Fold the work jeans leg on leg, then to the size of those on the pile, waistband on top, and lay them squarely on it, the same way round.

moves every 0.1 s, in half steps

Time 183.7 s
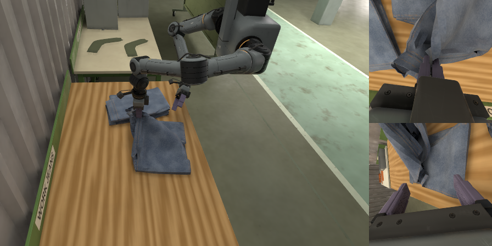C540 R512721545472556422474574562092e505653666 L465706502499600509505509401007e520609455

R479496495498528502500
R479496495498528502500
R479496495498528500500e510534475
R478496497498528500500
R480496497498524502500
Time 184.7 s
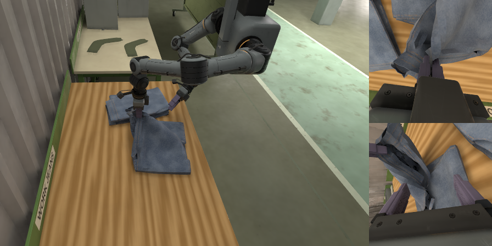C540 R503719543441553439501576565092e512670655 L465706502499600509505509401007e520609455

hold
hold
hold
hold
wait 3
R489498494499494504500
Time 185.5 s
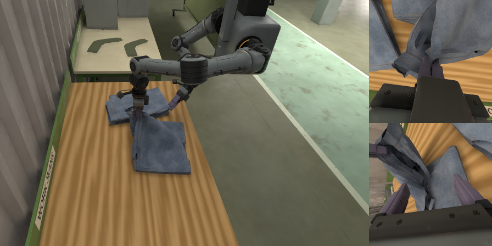C540 R503719544441553439501576565092e512670655 L465706503499600509505509401007e520609455

R479496493499486506496
R471496492499482508500
R467496491501480510492
R466498487501476510500e470454514
R462496486499474510488e468452511
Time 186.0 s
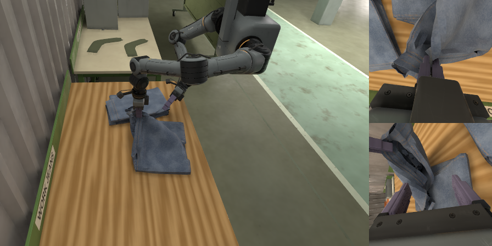C540 R496718541448548429484576563084e506661659 L465706503499600509505509401007e520609455

R455496487498472512500
R456496485500470512495
R456496485500470512500
R456496485498470514495
R455496487498470514500
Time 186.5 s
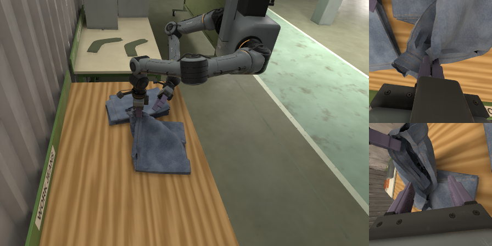C540 R485718537462543418461573556070e499650660 L465706502499600509505509401007e520609455

R457496488500472512496
R457496488500472512500
R461496488498474512496e479474479
R465496489499476510500e481478477
R467498489501478510500
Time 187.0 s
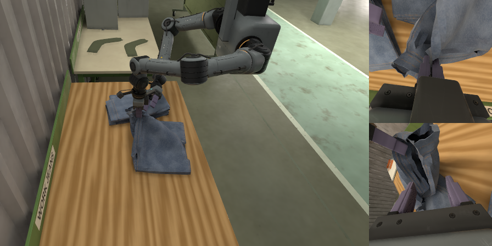C540 R472717533482538409438567540062e494643655 L465706503499600509505509401007e520609455

R473500492501482510500
R479500495499486506500
R488500496499492504500
R496498497500496502497
R500500500500500500497
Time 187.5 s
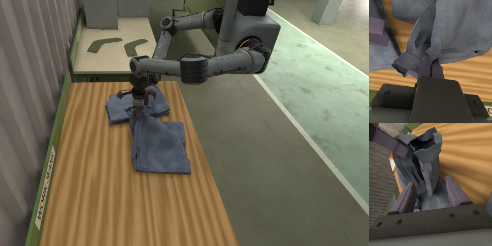C540 R468716532491537408430564533062e492642652 L465706503499600509505509401007e520609455

R500500502500500500497
R500500500500500500500
hold
hold
hold
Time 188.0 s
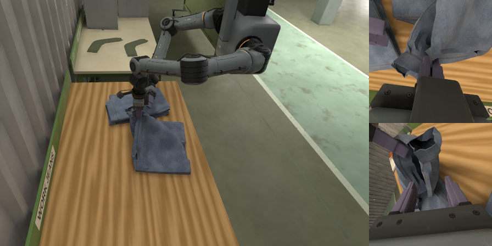C540 R468716532490537408430564533059e492642652 L465706503499600509505509401007e520609455

R506496501500504500500
R514494500500510502500
R519496497499512504500
R519496495499514504500
R515494492499516504500
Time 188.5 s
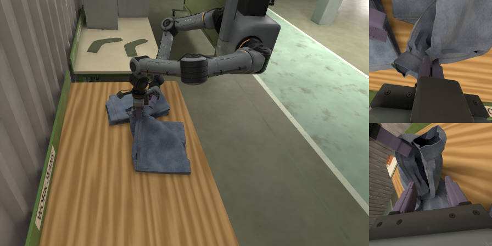C540 R472715531480536409432562540059e493643654 L465706503499600509505509401007e520609455

R514496490501518504500
R508496485501520504500
R507498481499520504497
R505496479499520506500
R504500476499520504500
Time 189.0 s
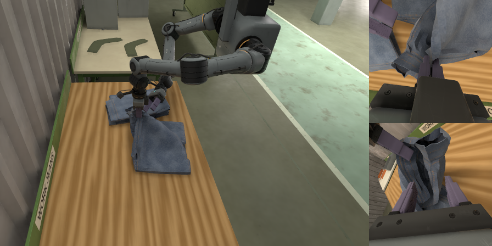C540 R474714527464536414437559551059e495649651 L465706503499600509505509401007e520609455

R500502474499514504500e499520467
R495504469
R487510464500502500500
R481516463
R480518461
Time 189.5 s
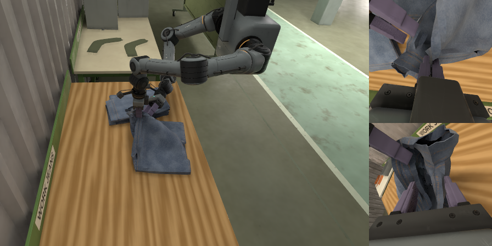C540 R471717517458535416440559555056e495654642 L465706503499600509505509401007e520609455

R477518462
R477516466
R480512473
R488506486
hold
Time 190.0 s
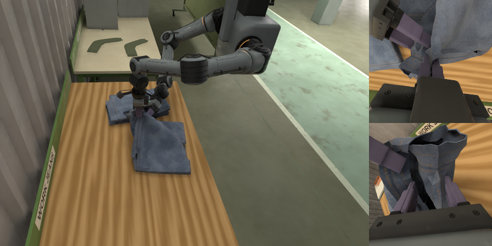C540 R466720510458535416440559555056e495657633 L465706502499600509505509401007e520609455

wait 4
R500500500
hold
hold
R500502500500500500491
R498502500500500500481
R498502498
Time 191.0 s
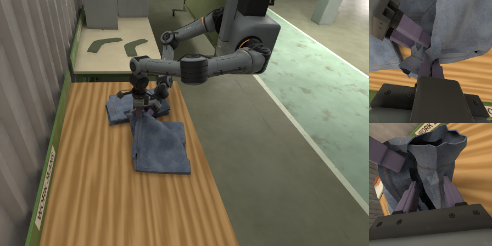C540 R466721510458535416440559555044e495657633 L465706503499600509505509401007e520609455

R498502498500500500477
R498502500
R498502500500500500490
hold
R498500500500500500492
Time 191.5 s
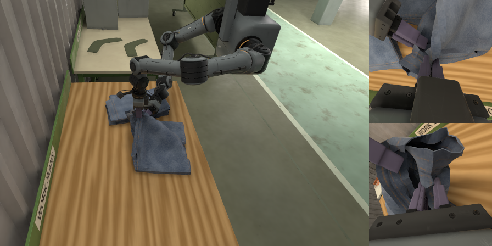C540 R466721510458535416440559555012e495657633 L465706503499600509505509401007e520609455

R496500499
R496502499500500500495
R498502500500500500495
R498502500
hold
hold
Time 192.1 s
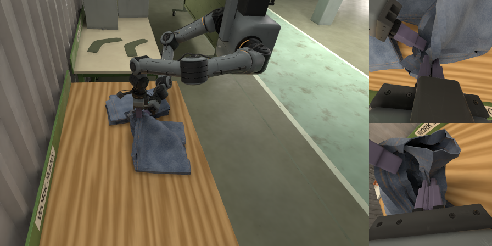C540 R465722509458535416440559555004e495657632 L465706503499600509505509401007e520609455

hold
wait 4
R506500503498504498500
R511502508497510495500
R517502509495514493500
R517502511493518493500
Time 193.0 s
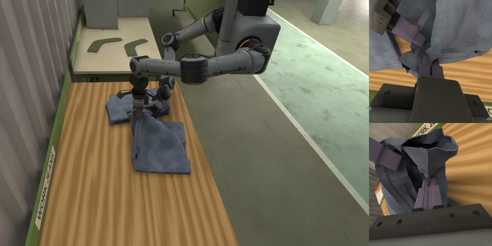C540 R468722511452534419447563558004e497660633 L465706503499600509505509401007e520609455

R518504513491520491500
R522504513491520491500
R524504516491522491500
R526506516490522488500e523528497
R526506516490522488500e523528493
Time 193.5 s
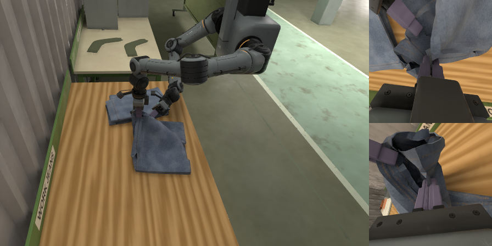C540 R474723515441533426464571560004e502667634 L465706503499600509505509401007e520609455

R526504514490524488500e526530492
R526506514492524489500
R524504516491522491500
R520502515491520493500
R518504513493518493500
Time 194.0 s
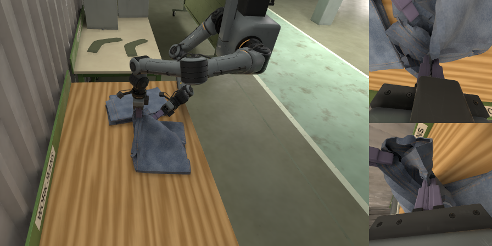C540 R481724519429533438486579559004e510675632 L465706503499600509505509401007e520609455

R517504509493514493500
R513502508495512493500
R507500505
hold
hold
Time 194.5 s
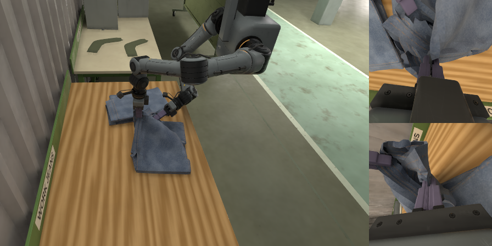C540 R483725520426535442493581558004e513678630 L465706503499600509505509401007e520609455

hold
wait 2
R506502503498504498500 L499504504
R514504504497508493500 L497510510
R519504505495510491500 L496514512
R519504507495512491500 L496516512
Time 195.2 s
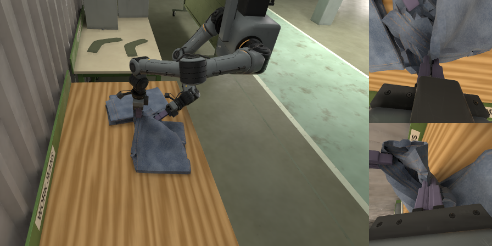C540 R486725521425536445499583556004e516680629 L464708504499600509505509401007e519610457

R519506507496514489500 L496518514
R521508505496514489500 L496520516
R525510506496514489500 L494522515
R525510506494516487500 L493524517
R525512506494518485500 L495526518
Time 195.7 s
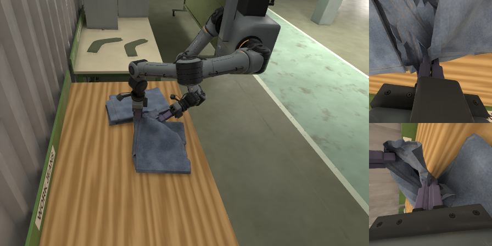C540 R492728523422542453515585551004e522685625 L463714508499600509505509401007e516614461

R525512506494518485500 L494526515
R526512504494518485500e551526483 L494528515
R526514504494518485500e563530487 L494528513
R526516504494518485500e563526485 L494528513
R524516504494518485500e563524485 L490528513
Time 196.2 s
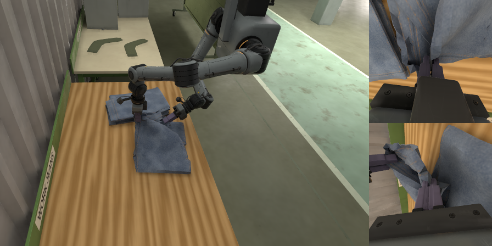C540 R498731524422550464535584541004e536692621 L462722513500600509504509401007e514619466

R524516504494518485500e565520483 L488526510
R526518504494518485500e563518481 L489526508
R528518500494516485500e563514481 L489526508
R526518500494516485500e562512479 L487524508
R524518500494516485500e560508479 L487522508
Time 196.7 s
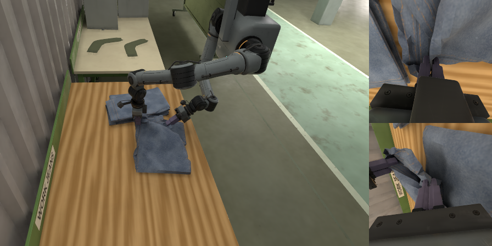C540 R502735524423558474551581529004e552696616 L462730516501600509504509401007e512624471

R525518498496514485500e558506478 L485520506
R525516498496512487500e550502479 L485520504
R525516498496512487500e541500482 L486518502
R523514497498510488500e535500483 L482512501
R519512497498508490490e530500486 L484510502
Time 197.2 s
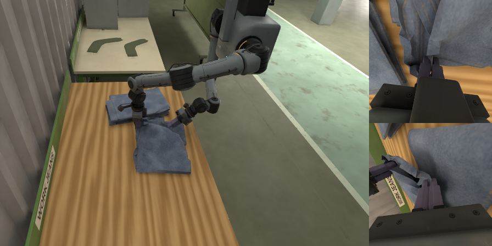C540 R504739523426565480562576519005e563696610 L462737518502600509504509400007e512629474

R516508498e521500493 L484504500
hold
hold
hold
hold
hold
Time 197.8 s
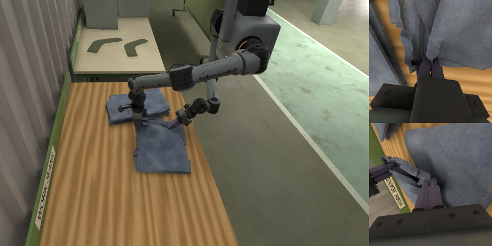C540 R505740523427565481563576517003e564696610 L462738518502600509504509400007e512629475

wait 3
R516506500 L488496498
R516510500e522500499 L492498501
R516514502e528500500 L498500502
R518516503e526500502 L504502503
R516516502 L506504503
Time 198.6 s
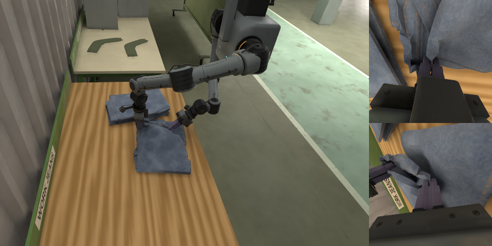C540 R506742524427566481564575517003e568696610 L464739519501600509504509401007e512630474

R514516502 L506504503
R510514501 L506504503
R508510501500500498512 L506502503
R508506501 L502500500
hold
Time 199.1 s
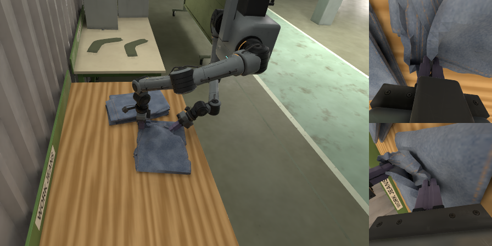C540 R507745524427566481564575517003e569696610 L466740520500600509504509401007e513631472

hold
hold
hold
R498500500500498500515
R496496499
